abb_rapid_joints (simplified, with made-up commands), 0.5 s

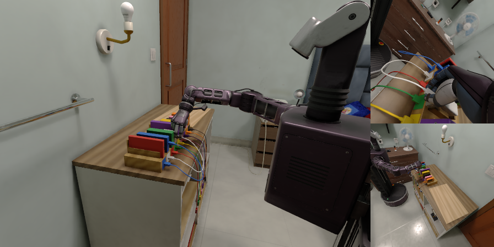R joints 90 38 -86 72 -55 77 101, 542 -106 865, 11 7 -99, -30 95 4, 8, tips 12 29 105, 20 48 106, 5 50 105, -9 36 47, -18 35 42. Torso joints 509. Base. Camera 27 493 1214, 59 -73 -34, -77 -64 3
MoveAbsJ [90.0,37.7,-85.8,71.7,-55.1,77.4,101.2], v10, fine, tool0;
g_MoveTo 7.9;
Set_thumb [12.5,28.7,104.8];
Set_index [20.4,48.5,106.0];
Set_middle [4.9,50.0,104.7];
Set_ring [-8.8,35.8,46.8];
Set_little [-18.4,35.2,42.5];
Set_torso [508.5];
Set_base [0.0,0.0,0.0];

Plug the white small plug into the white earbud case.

MoveAbsJ [96.5,37.4,-97.5,72.5,-47.1,72.2,98.2], v100, fine, tool0;
g_MoveTo 0.0;
Set_thumb [13.6,48.7,96.8];
Set_index [17.7,37.1,101.5];
Set_middle [4.8,43.2,102.0];
Set_ring [-9.0,36.0,46.5];
Set_little [-18.1,35.2,42.4];
